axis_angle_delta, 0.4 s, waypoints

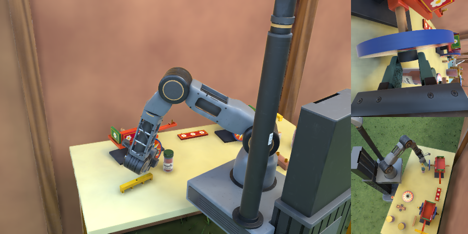R 473 134 826, 54 -74 -40, -2 -48 87, 32. Base. Camera -498 811 1585, 70 -57 -44, -62 -79 4

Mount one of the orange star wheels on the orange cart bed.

position: 0.9 -0.1 0.0; rotation: -0.19 -0.97 -0.16 0.1; gripper: 0.0
base: 0.0 0.0 0.0
